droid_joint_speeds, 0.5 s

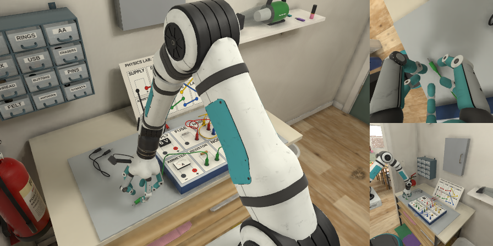R joints -2 39 114 30 35 52, 515 88 62, -8 28 -96, 23 -93 -29, 36, tips 0 -26 133, 33 -11 147, 16 21 133, -15 21 132, -33 -11 146. Torso joints 729. Base. Camera -35 255 811, 66 -41 -63, -52 -85 1

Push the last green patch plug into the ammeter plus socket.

[0.00, 0.06, -0.02, 0.04, -0.04, -0.04, 0.77, 0.000, 0.000, 0.000, 0.000, 0.000, 0.000, 0.000, 0.000, 0.000, 0.000, 0.000, 0.000, 0.000, 0.000, 0.000, 0.000, 0.000, 0.000, 0.000]
